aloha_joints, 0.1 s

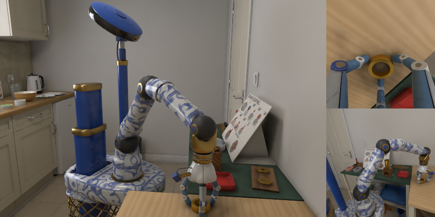R joints 25 29 -5 83 3 69 -145, 504 -246 16, -1 0 -100, -40 92 1, 65, tips 0 -40 146, 34 20 147, -36 21 146. Torso joints 368. Base. Camera 716 -934 468, -44 88 -20, 89 45 0
[0.440, 0.513, -0.096, 1.443, 0.049, 1.197, -2.523, 0.46, 0.000, -0.040, 0.146, 0.034, 0.020, 0.147, -0.036, 0.021, 0.146, 0.368, 0.000, 0.000, 0.000]

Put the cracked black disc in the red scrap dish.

[0.437, 0.514, -0.100, 1.446, 0.051, 1.192, -2.525, 0.46, 0.000, -0.040, 0.146, 0.036, 0.021, 0.147, -0.035, 0.020, 0.146, 0.376, 0.000, 0.000, 0.000]
